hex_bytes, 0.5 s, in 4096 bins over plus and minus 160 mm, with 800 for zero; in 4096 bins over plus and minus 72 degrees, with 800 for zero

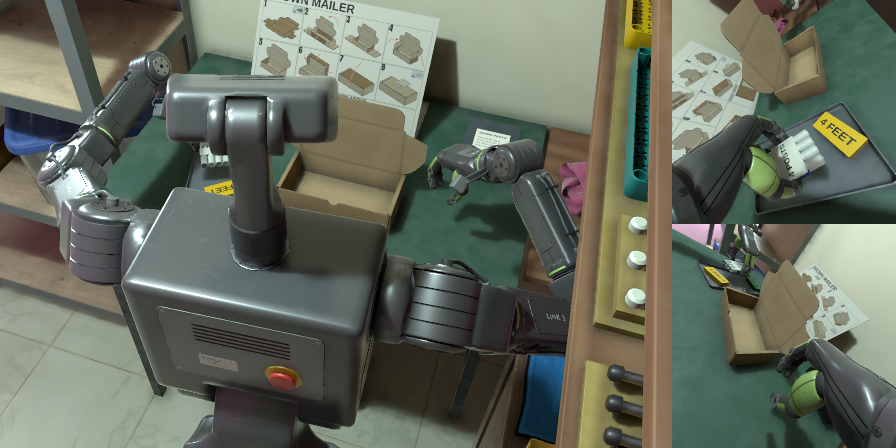R 230 922 910, -10 99 12, -52 -16 84, 28, tips 15 25 124, 23 68 125, 7 68 126, -10 40 66, -22 39 59. L -247 983 1099, -1 100 -1, -99 -1 -15, 58, tips 15 -9 124, 24 -82 125, 6 -82 125, -9 -40 61, -21 -39 55. Base. Camera 1889, 1 75 66, 100 -2 0

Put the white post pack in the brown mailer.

800800800800800800B498008008008008008008008008008008008008008008009716107667F18046258DE8097F18008008008008008008008027FC7D97F98007E2800800800
